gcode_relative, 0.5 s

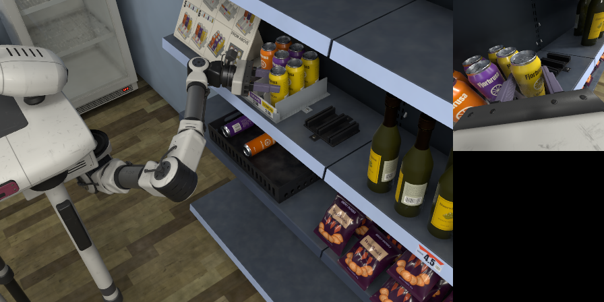R 766 -199 459, 73 -66 -17, -67 -74 -1, 52. Base. Camera 90 -1113 1259, 35 65 -68, 83 -55 -11

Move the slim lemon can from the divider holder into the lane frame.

G91 G1 X0.6 Y0.1 Z-0.6 A-0.1 B0.2 C0.1 S67.6
